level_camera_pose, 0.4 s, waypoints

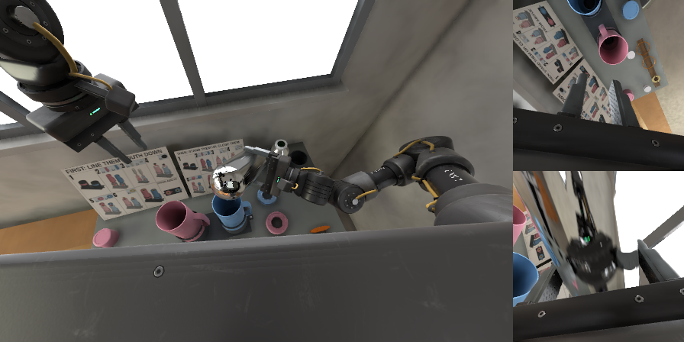R -31 430 265, -92 6 39, 18 -81 56, 87. L -245 272 201, 0 100 0, -50 0 -87, 30. Base. Camera 875, 0 87 49, 100 0 0
R492607316408506539518419556087 L439568300500600500450500413030 B500500500

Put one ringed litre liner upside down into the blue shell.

R474611303403502524523477595077 L451568300500600500450500413030
